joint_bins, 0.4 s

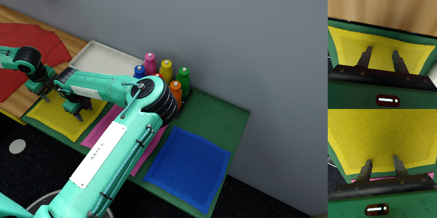R joints 98 7 -116 98 -84 64 -2, 500 53 25, -2 0 -100, 100 0 -2, 52. L joints 73 52 -88 115 76 -84 -27, 507 231 27, 0 0 -100, 100 -1 0, 50. Torso joints 592. Base. Camera 224 -421 841, 47 21 -86, 46 -89 4

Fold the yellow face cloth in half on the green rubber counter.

128 129 128 129 128 128 128 119 128 127 128 128 128 128 129 117 128 128 128 128
